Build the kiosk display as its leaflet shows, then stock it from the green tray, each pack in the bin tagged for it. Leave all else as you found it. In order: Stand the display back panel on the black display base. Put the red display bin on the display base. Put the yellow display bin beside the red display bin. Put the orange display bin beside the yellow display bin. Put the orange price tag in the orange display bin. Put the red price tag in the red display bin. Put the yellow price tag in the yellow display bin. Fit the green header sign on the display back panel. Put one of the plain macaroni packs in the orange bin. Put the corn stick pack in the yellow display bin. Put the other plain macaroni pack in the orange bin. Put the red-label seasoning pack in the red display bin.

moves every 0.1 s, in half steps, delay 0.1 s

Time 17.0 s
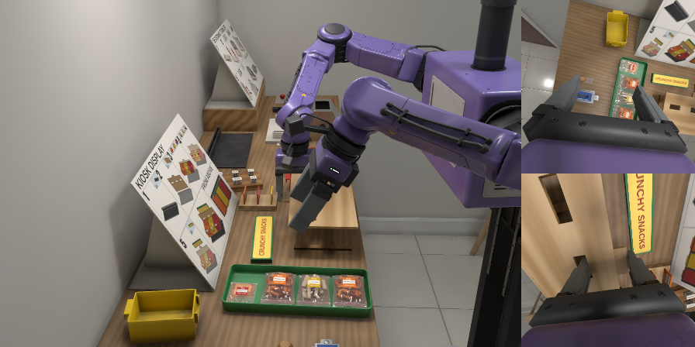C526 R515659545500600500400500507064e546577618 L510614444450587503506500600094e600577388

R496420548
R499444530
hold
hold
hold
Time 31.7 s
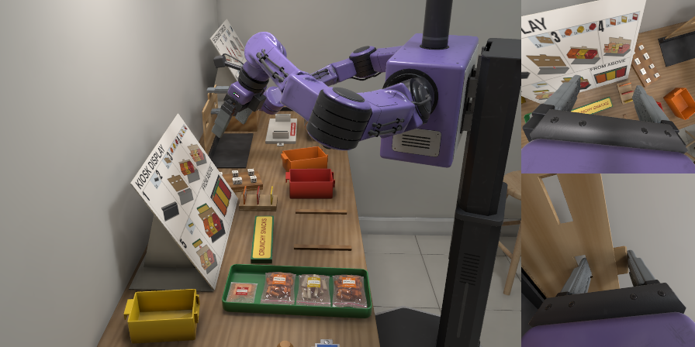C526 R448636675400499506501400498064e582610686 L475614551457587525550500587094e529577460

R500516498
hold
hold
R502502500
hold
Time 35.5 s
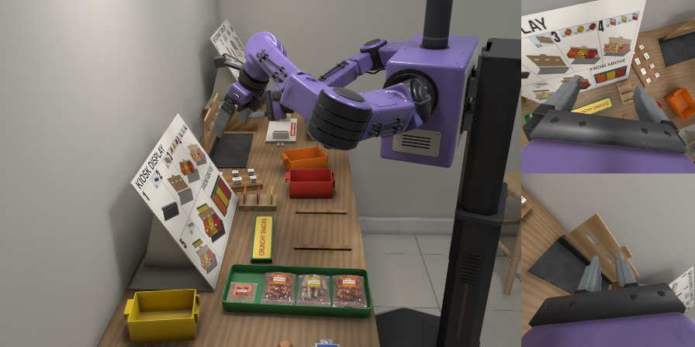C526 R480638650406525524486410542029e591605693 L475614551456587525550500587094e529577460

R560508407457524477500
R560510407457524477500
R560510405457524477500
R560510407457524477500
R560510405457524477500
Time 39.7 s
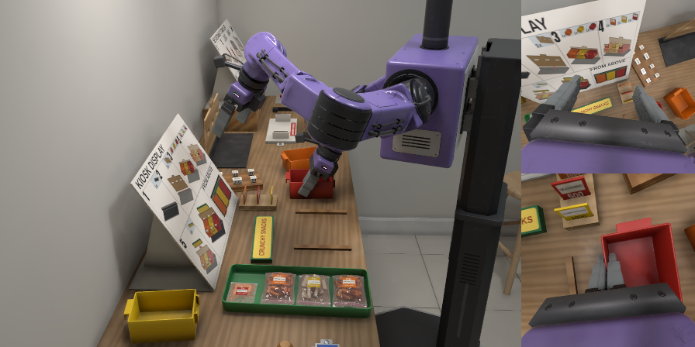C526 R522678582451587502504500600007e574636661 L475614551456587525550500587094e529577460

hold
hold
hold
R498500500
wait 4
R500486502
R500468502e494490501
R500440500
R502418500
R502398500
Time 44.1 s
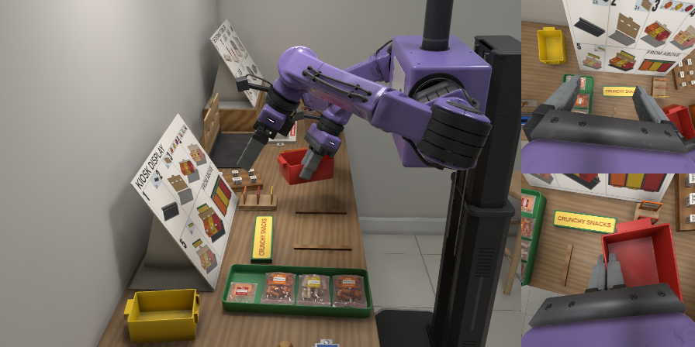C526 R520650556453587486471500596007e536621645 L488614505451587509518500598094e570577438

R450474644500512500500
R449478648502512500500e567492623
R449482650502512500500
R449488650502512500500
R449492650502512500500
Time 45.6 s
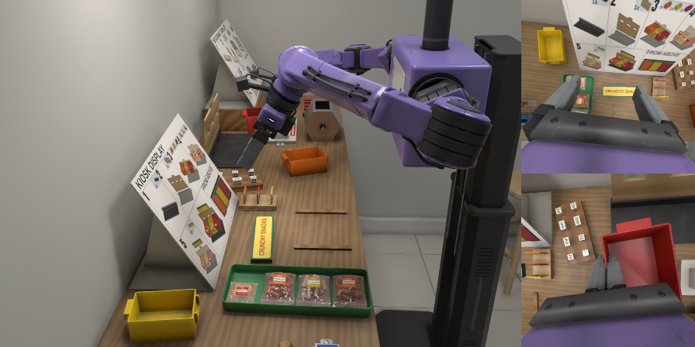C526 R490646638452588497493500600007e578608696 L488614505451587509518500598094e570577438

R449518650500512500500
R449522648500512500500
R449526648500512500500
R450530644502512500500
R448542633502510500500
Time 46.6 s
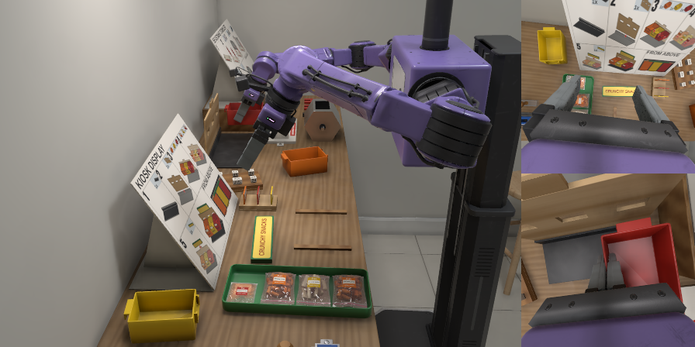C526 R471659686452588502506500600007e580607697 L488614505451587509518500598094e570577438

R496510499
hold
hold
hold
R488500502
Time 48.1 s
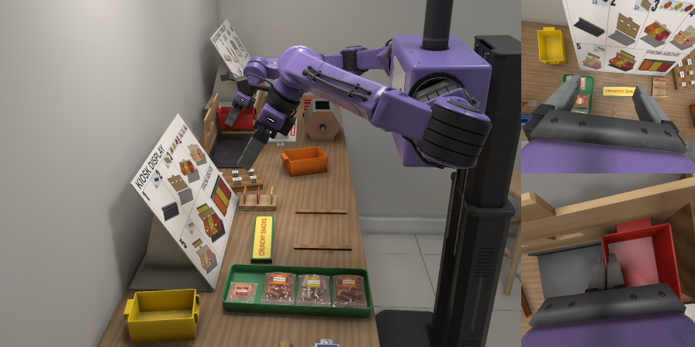C526 R463662688451587503506500600007e574610694 L488614505451587509518500598094e570577438

hold
R498498500
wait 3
R496498499501500496500
R492496501501500492500
R488494502500500488500
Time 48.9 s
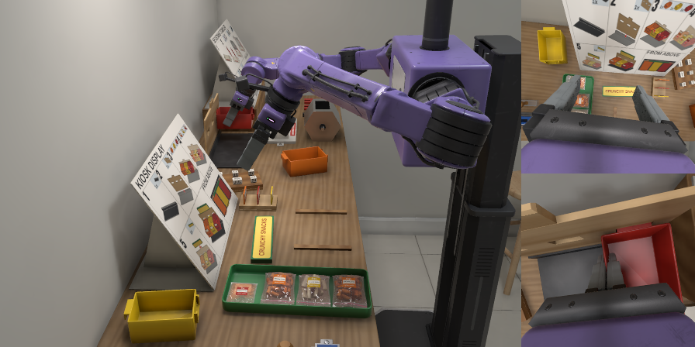C526 R462662688451587503506500600007e572610693 L488614505451587509518500598094e570577438

R488496502500500488500
R490496500500500490500
hold
R498502500
R498510500
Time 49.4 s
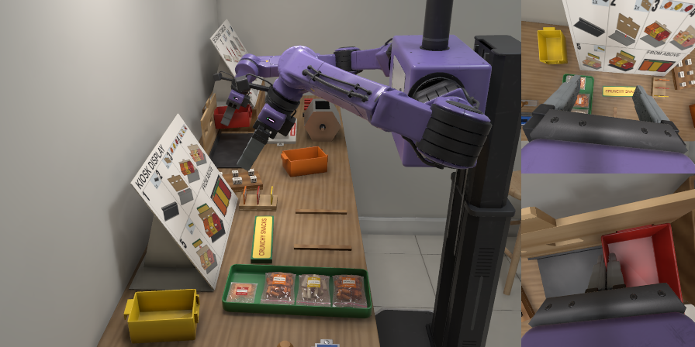C526 R460662688458590503506500600007e567610691 L488614505451587509518500598094e570577438

R498516500
R498520500500500500500
R500518500501500504500
R502514500501500506500
R502510500501500508500
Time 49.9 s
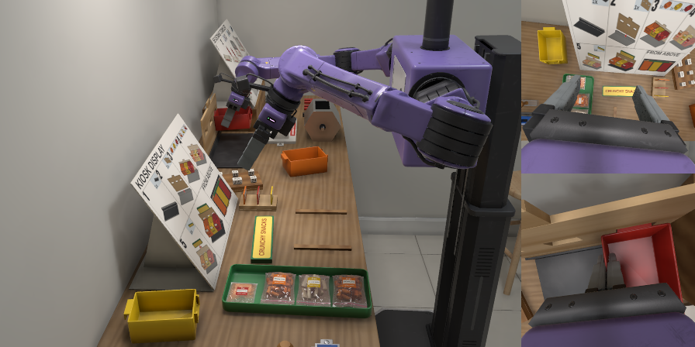C526 R460664688457590503506500600007e567610691 L488614505451586509518500598094e570577438

R504506501500500510500
R504504499
hold
hold
hold
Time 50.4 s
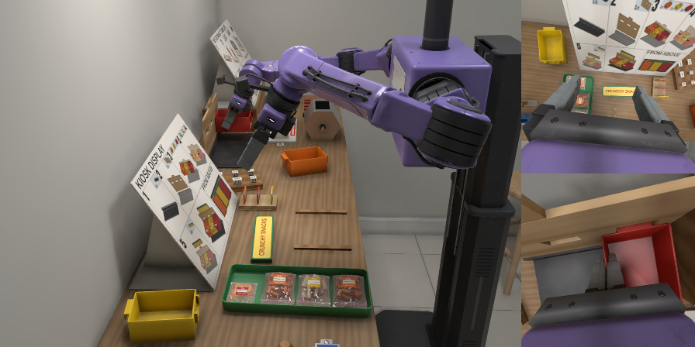C526 R460665688452588503506500600007e570611692 L488614505451587509518500598094e570577438

hold
R500502500500500500511
hold
hold
hold
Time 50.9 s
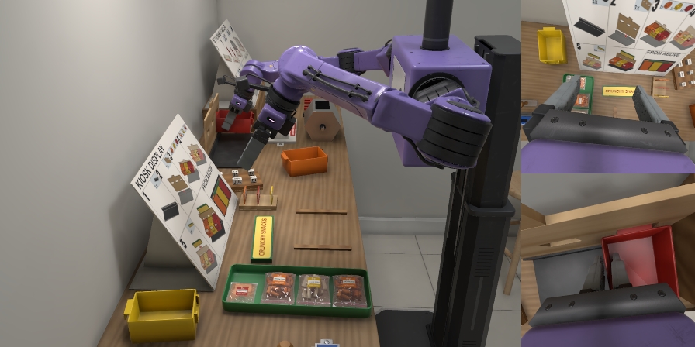C526 R460665688452588503506500600018e570611692 L488614505451587509518500598094e570577438

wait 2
R500476500 L487510482500498500460
R502452500 L470524461500496500460e501530494
R510426500 L447540430500494502460e506542491
R521410493 L432554410500492502474
R540402476 L420562394499488504500
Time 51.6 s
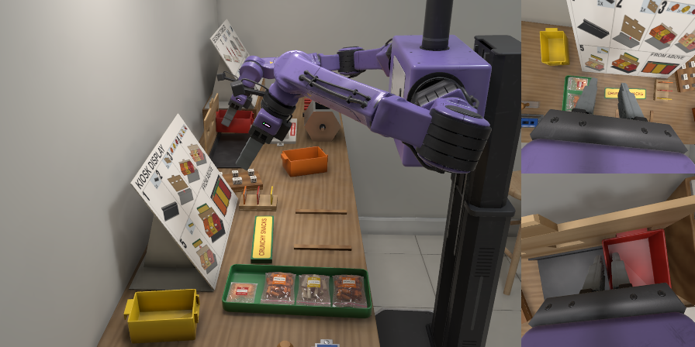C526 R461660688452588503506500600018e571609693 L485617501451587508516500599033e570580437

R562402455500498500500e548466526 L415566387499488504500
R578408434 L414568384499488504500
R589414417500496500500 L412568384501488504500
R592418408500496500500 L412568384501488504500
R593420402500496500500 L412568384499488504500
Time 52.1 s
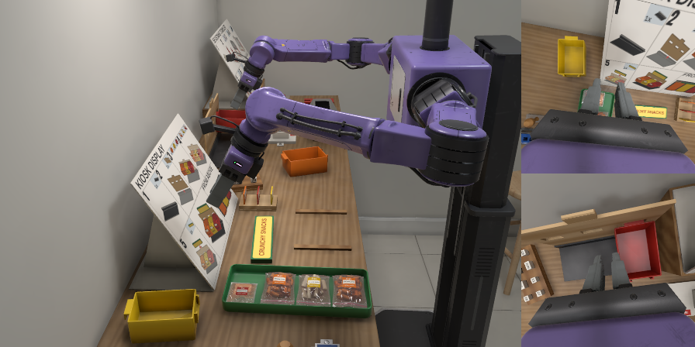C526 R471642680451587503505499600018e579603698 L469629481449586505509500600028e570584437

R594420400498496500500 L412566382499488506500
R595420400498496500500 L412566384499488506500
R595420402498496500500 L412566384499486506500
R593422404500496500500 L414566384499488506500
R583432414500496500500 L417572391499488504500
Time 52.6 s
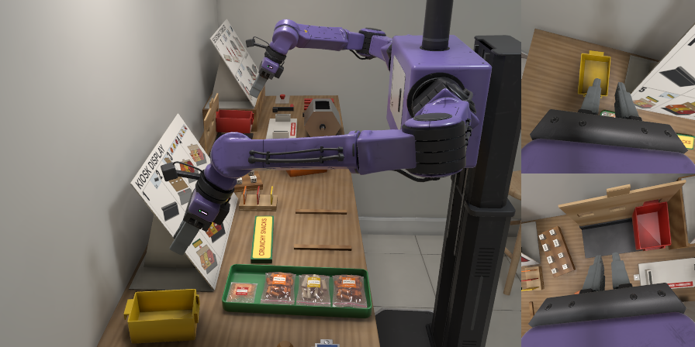C526 R489627662450587502503500600018e588596701 L453642459447585501502500600028e562582440

R568444430500496500500 L425576402499490504500
R546464453 L444576432499492504500
R525480474 L466568460
L485548483
hold
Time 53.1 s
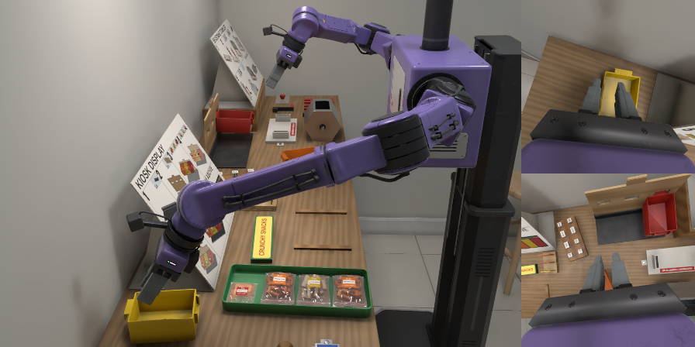C526 R501617650450586501501499600018e590593701 L440656442446584498496500600028e550584446

hold
hold
hold
L498518500
L496536499
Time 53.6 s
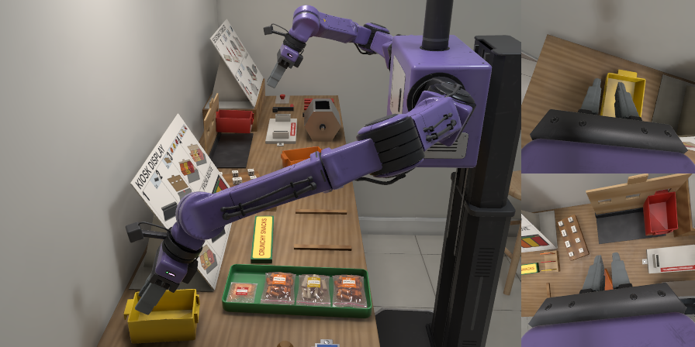C526 R501616649450587501501500600018e590593701 L439659441445583497495500600028e549585447

L496556499500498500500
L496566499
L498572500
L500572500
L502564500
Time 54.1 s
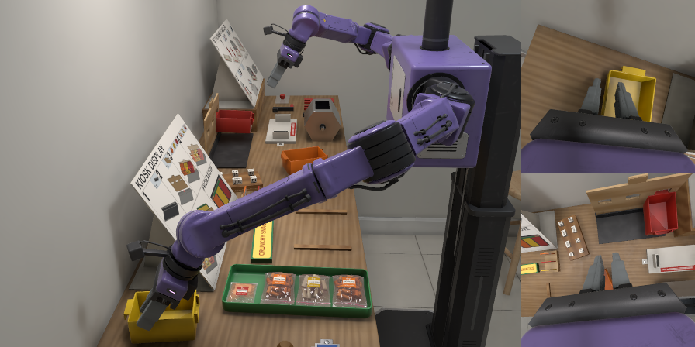C526 R501616649450587501501500600018e590593701 L438670441445584497494500600028e545588449

L502552500
L500534500
hold
hold
hold
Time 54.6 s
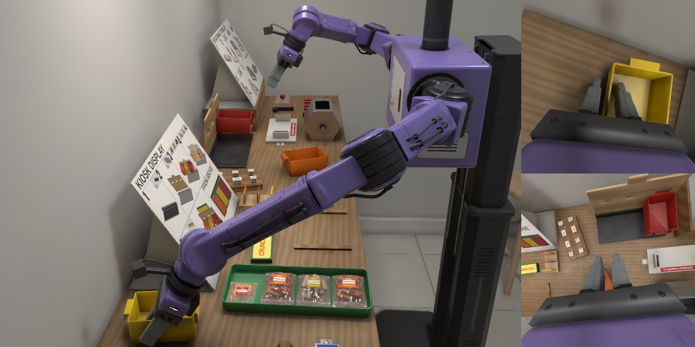C526 R501616649450587501501500600018e590593701 L439678441445583497494500600028e543593451

hold
L500500500500500500472
hold
hold
hold
hold
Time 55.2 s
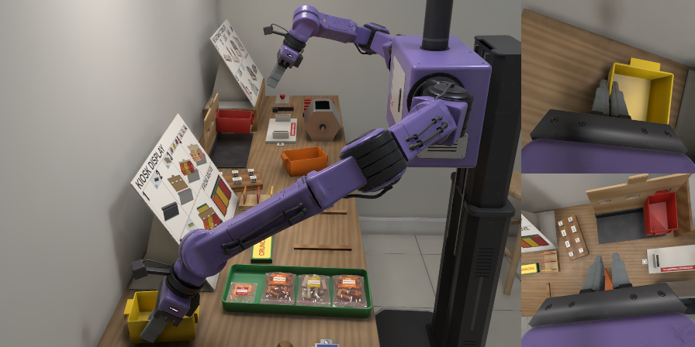C526 R501616649450587501501500600018e590593701 L439678441445583497494500600007e543593451

hold
L500478500
L504454501
L515422507
L534400514
L561392524
L584394534
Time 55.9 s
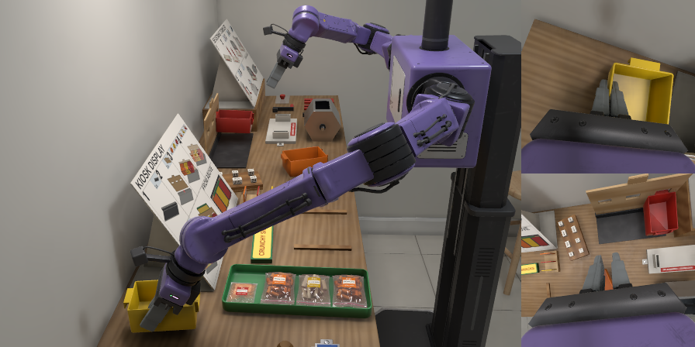C526 R501616649450587501501500600018e590593701 L440669442445583497494500600007e547588448

L598400543
L606404548
L607406550
L607404552
L604404556
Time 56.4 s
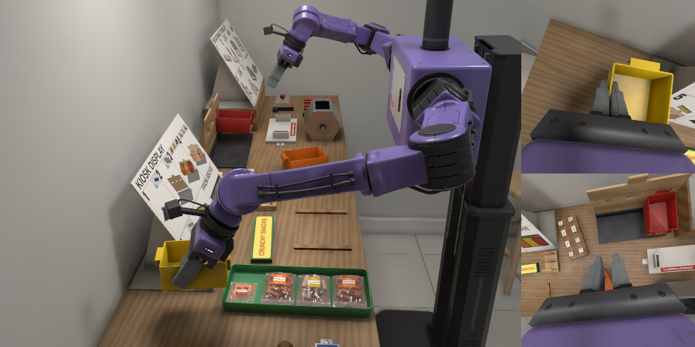C526 R501616649450587501501500600018e590593701 L457650449445583497494500600007e569587437

L601404561
L589408577
L574414593
L554424612
L538434626
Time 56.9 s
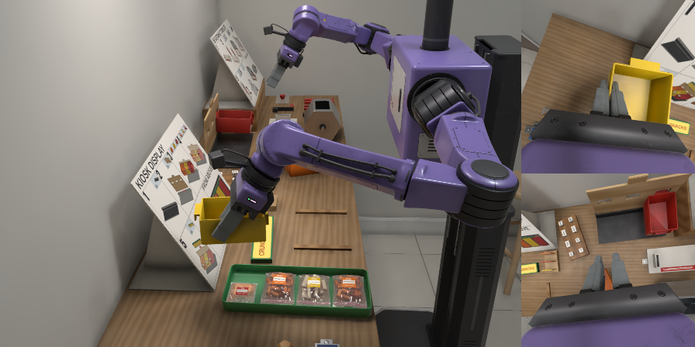C526 R501616649450587501501500600018e590593701 L475633461444583497494500600007e583601434

L530444637
L528448640
L533454641
L538458638
L540466624
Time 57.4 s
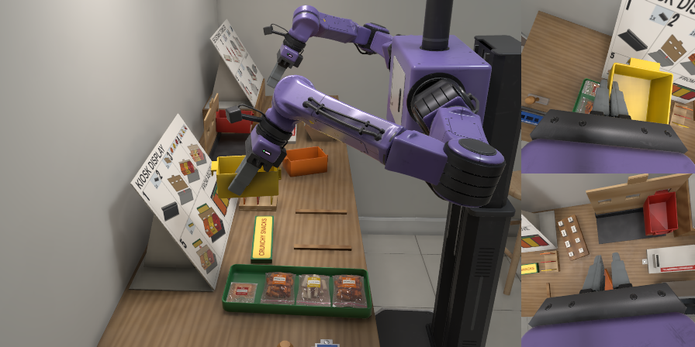C526 R501616649450587501501500600018e590593701 L481621486445583496494501600007e575590435

L536474601
L525484567
hold
hold
L501498504
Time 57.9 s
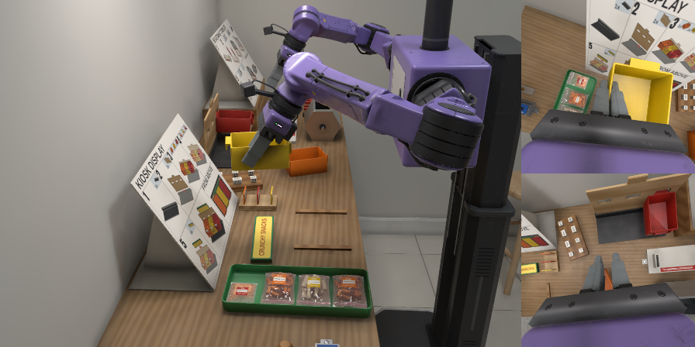C526 R501616649450587501501500600018e590593701 L487617504445583496494500600007e568578439

hold
hold
hold
B500500494
B500500483
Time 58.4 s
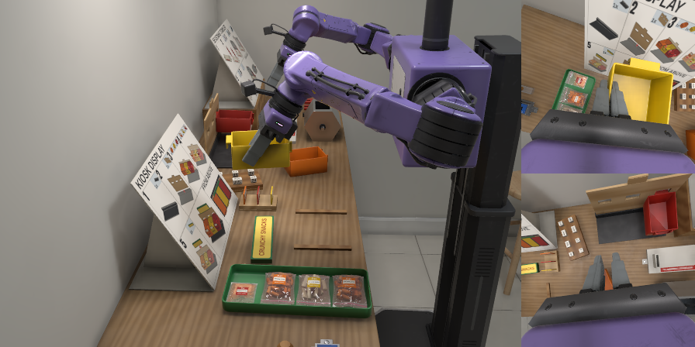C526 R501616649450587501501500600018e590593701 L487616505445583497494500600007e567577439

B500500468
R501500504 B500500455
L499498504 B500500444
R503500505 B500500434
L499500504 B500500426
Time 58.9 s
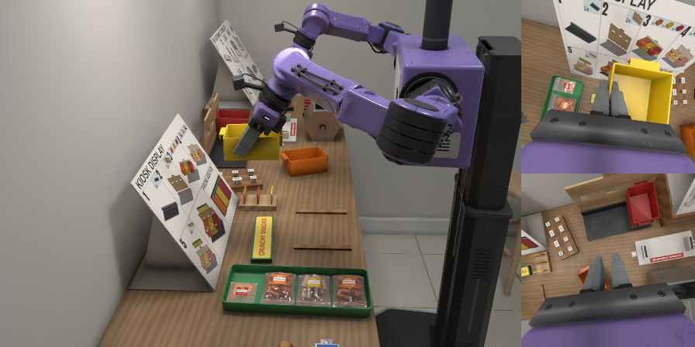C526 R512616661451587506512500599018e606593703 L481616519445583503506500600007e553577445

B500500421
B500500418
L502498502500502500500 B500500416
R502500500 B500500417
B500500420
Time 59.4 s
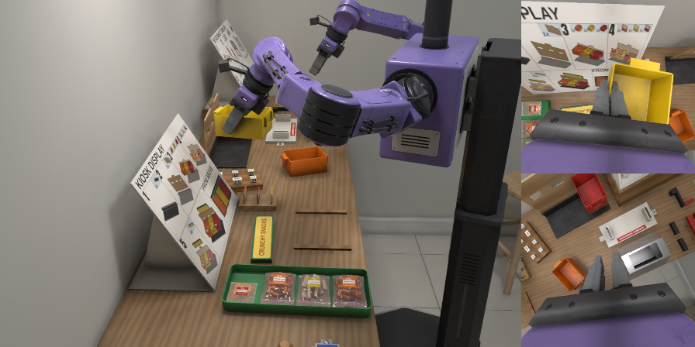C526 R541616685454587519538500592018e643593699 L473617557448583518533500595007e522577466

B500500426
L500500498502500500500 B500500433
B500500443
R498500498 B500500455
L499500496 B500500467
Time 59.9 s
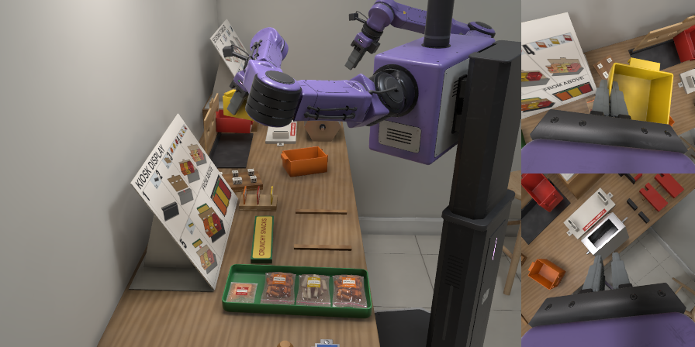C526 R573617699460587530560500580018e675593688 L476616592454583531555500583007e500577491

B500500481
R496500499
L499500496
hold
hold
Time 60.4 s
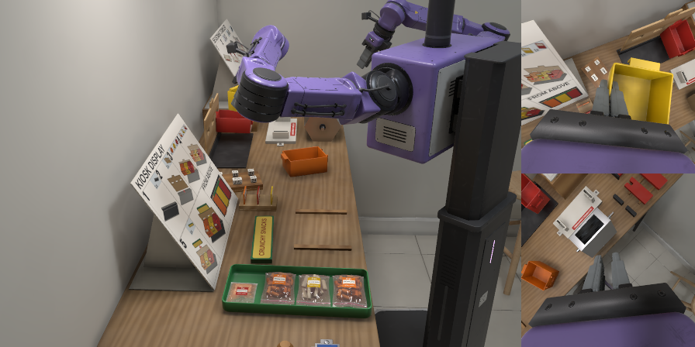C526 R581617701462587533565500576018e683593684 L477616600456583534561500580007e496578498

hold
hold
L499512520500494500500
L495528542500488500500
L492548574500478500500
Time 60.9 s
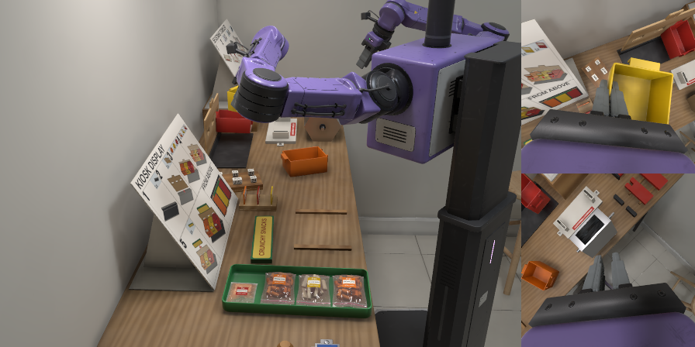C526 R581616701462587533565500576018e682593684 L477617600456583533560500580007e496578498

L490564600500472500500
L489574616500468500500
L490580624500466500500
L489582626502466500500
L491584626502466500500
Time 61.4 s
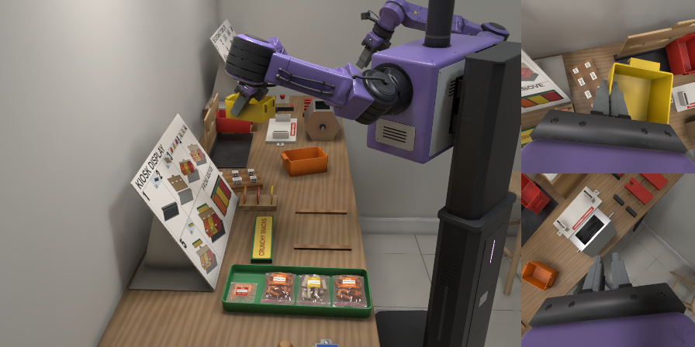C526 R581617702462587533565500576018e682593684 L474629619450584523543501590007e490566522

L493582627504466501500
L494582625502464500500
L493582627502464500500
L492582624502464500500
L487586615502470500500
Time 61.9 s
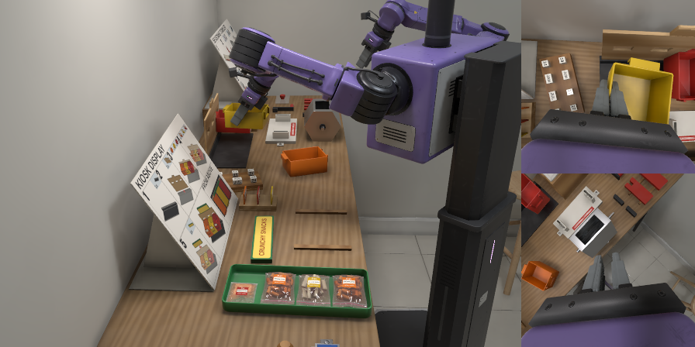C526 R581617702462587533565500576018e682593684 L472645642446583510521501598007e491568555

L481586600502474500500
L478580573
L478568549
L484544526
L490524513
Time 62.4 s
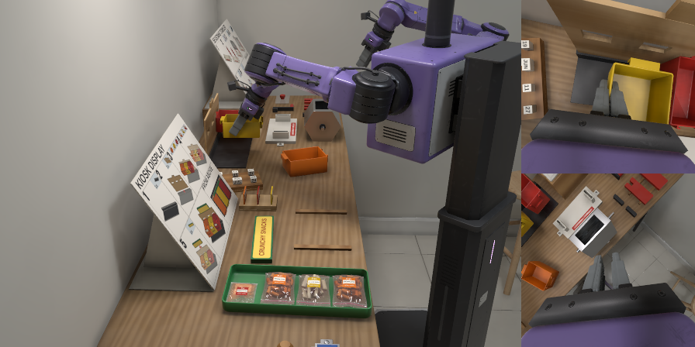C526 R581617702462587533565500576018e682593684 L469660659445584503507501600007e499582578

hold
hold
hold
hold
L494498513502498500500
L488498526
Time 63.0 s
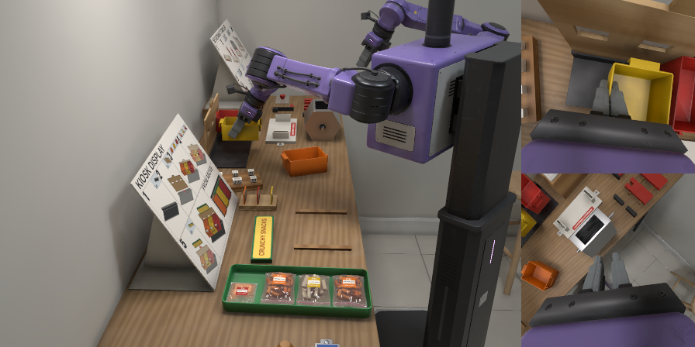C526 R581617702462587533565500576018e682593684 L468662660445583504507501600007e499585580

L481498529
L478498523502498500500
L478498513
L479498507
L484498501
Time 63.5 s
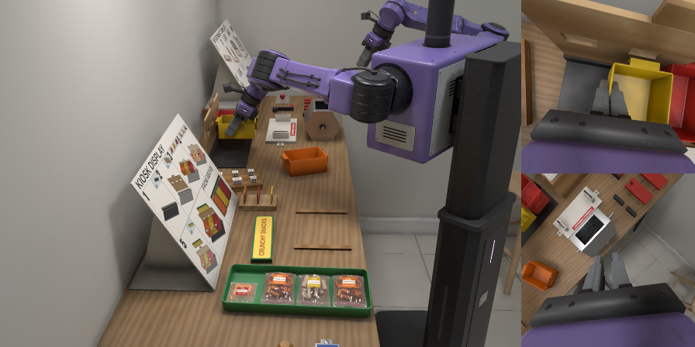C526 R581617702462587533565500576018e682593684 L464662664445583503506500600007e502588583

hold
L492500501
L490500500
L486498502
L484498501
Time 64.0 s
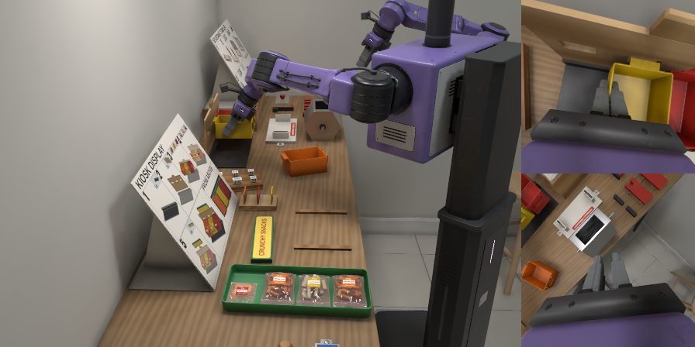C526 R581617702462587533565500576018e682593684 L462662664445583504506500600007e502588583

hold
hold
hold
hold
L496498499499500496500
L492498499499500492500
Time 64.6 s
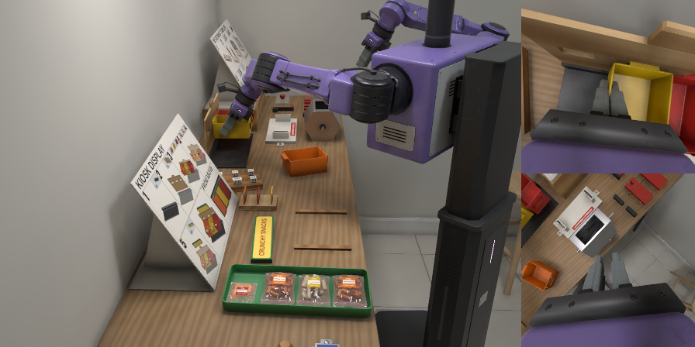C526 R581617702462587533565500576018e682593684 L460662664445583504506500600007e502589583

L488496500498500488500
L488496500500502488500
L490496500500502490500
hold
L496504499500500498500
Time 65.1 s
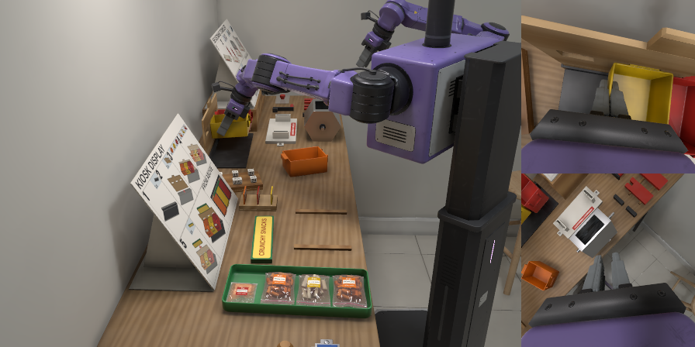C526 R581617702462587533565500576018e682593684 L458661664451587503507500600007e502590583

L498510500
L500516500
L500518500
L500516500499500504500
L502512498501500506500
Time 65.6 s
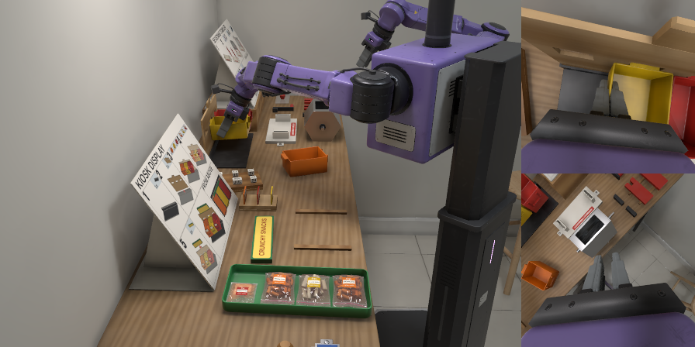C526 R581617702462587533565500576018e682593684 L458664664451587503506500600007e502591584

L504506499501500508500
L504504499500500510500
L504502499
L502502500
hold
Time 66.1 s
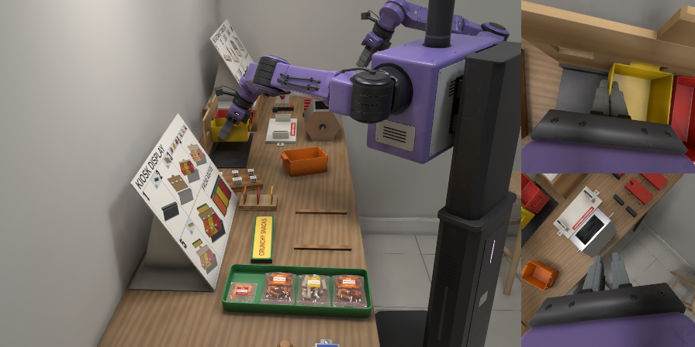C526 R581617702462587533565500576018e682593684 L459665664446584503506500600007e503591584

hold
hold
L500500500500500500511
hold
hold
hold
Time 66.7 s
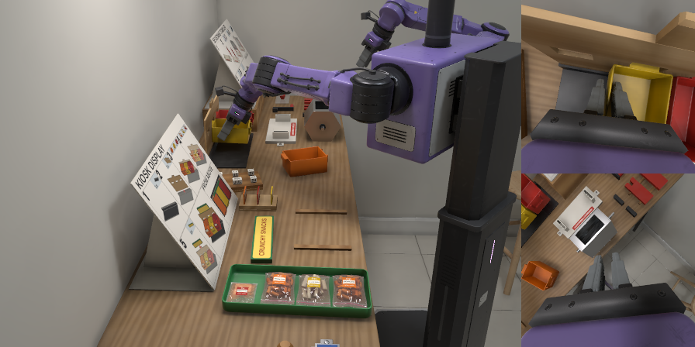C526 R581617702462587533565500576018e682593684 L459665664446584503506500600018e503592584

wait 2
R485508481500494500510 L500476498
R468516462500486500500 L502452498
R444528434500476500500 L511424498
R427536415500470500500 L520410491500502500500
R417542399500464500500 L530406466500512498500
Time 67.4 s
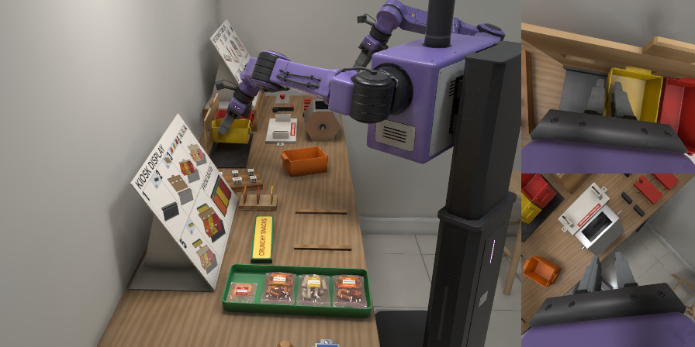C526 R576619696460587530559500580028e680594685 L459658664446584503506500600018e502588583

R414546393500462500500 L533408435498522498500
R415548387500460500500 L534416402498534498500
R416548383500462502500 L534424382498542498500
R418548381500462502500 L534430370499546496500
R421550379500462502500 L534432366499548496500
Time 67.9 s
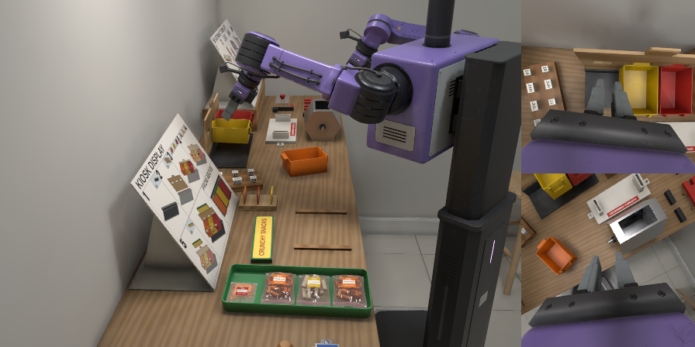C526 R560628676454587519538500592028e664599691 L465642650447584513524500597018e494573566

R424550380500460500500 L534434366497550495500
R427550378500460500500 L534434366497550495500
R427550378500460500500 L534434366497550495500
R426550380500462502500 L537434364497548495500
R426550380500462502500 L537434364497548495500
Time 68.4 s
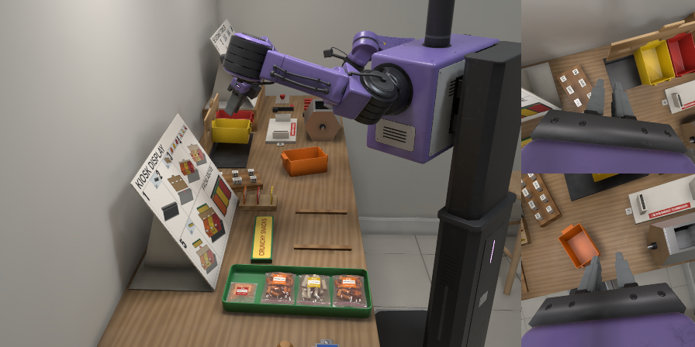C526 R546638653451587507514499599028e645605693 L471629625456585527553500585018e489567531

R424550382500462502500e389538474 L536436368499548496500
R424548382500460500500e390538468 L533444384498544498500
R424550384498462500500 L528454405498536498500
R428558393498464500500 L518470438498524498500
R436566406498468502500
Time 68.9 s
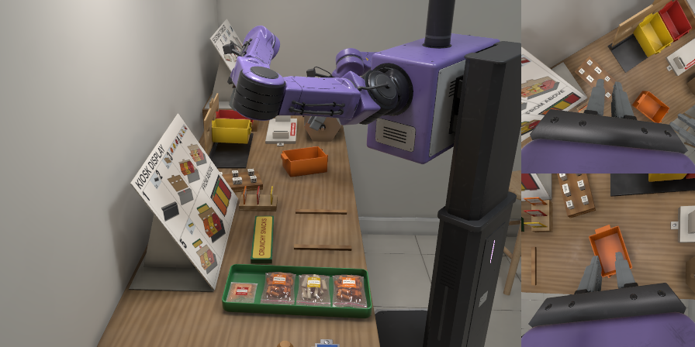C526 R532647631451587495489500599028e624611689 L477618603466586538575500567018e495577500

R454568436500478502500
R474562463500486502500 L502500498498502500500
R490544484
R497526495
hold
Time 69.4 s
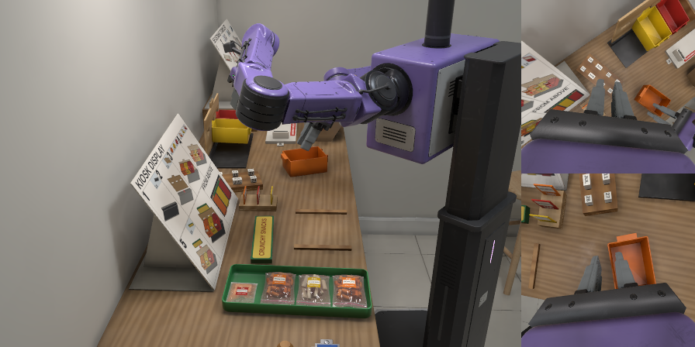C526 R525658620452587488476500597028e613617683 L478617600468587539577500564018e497581496

hold
hold
hold
R498516502
R493532503
R493554503
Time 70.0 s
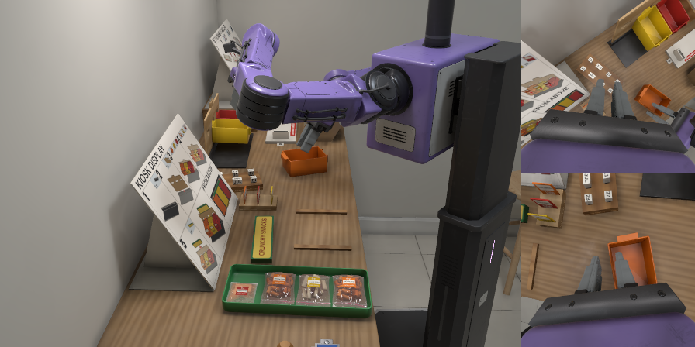C526 R524659620451586488476500597028e614618682 L478617600468587539577500564018e497581496

R493566503e510536487
R498574502e512540486
R500574500e512538486
R502564500e510532487
R502552500e510526489
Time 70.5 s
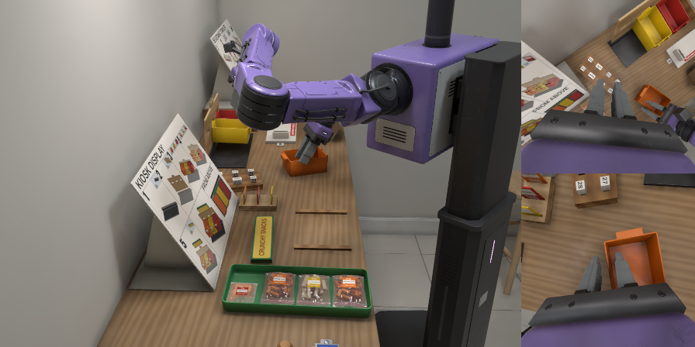C526 R523671621451587488476500597028e615624680 L478617600468587539577500564018e497581496

R500534500
R500518500
hold
hold
hold
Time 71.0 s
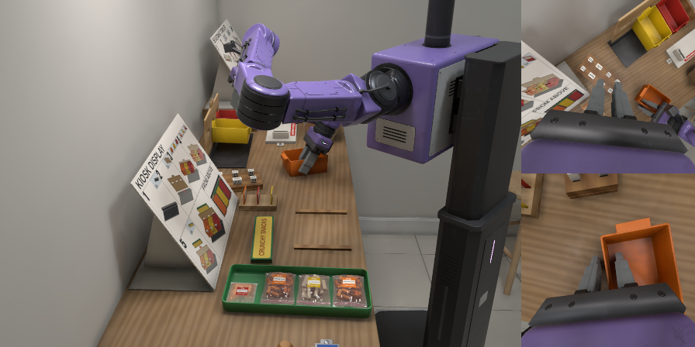C526 R523678621451587488476500597028e616628679 L478617600468587539577500564018e497581496

R500500500500498500472
hold
hold
hold
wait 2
R500484500
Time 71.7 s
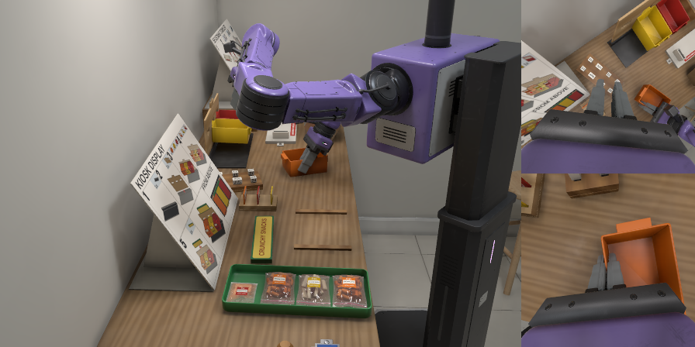C526 R523678621451587488475500597007e616628679 L478617600468587539577500564018e497581496

R500466500
R500438500
R500416500
R500398500
R502390500
